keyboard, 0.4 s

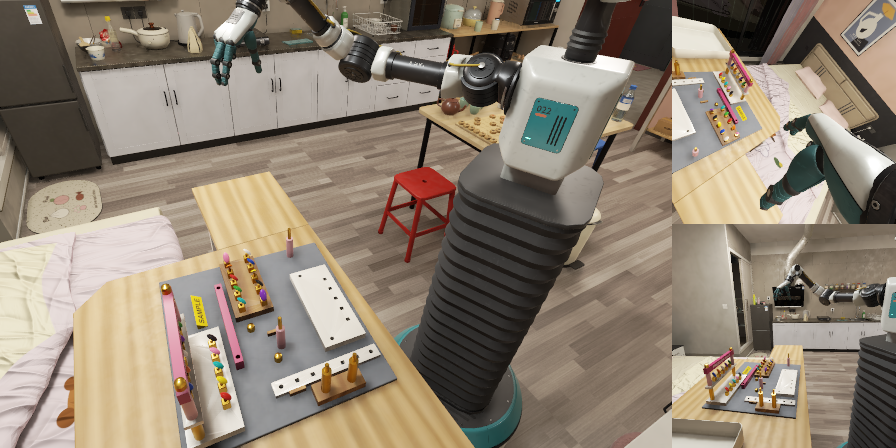R -216 310 965, 0 100 0, -59 0 -81, 96, tips 15 -12 123, 23 106 124, 6 106 125, -10 41 66, -21 39 60. Base. Camera 801, 3 62 79, 100 -5 0

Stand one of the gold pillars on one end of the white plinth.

> d1 r1 s2 B -2 -8 1.7
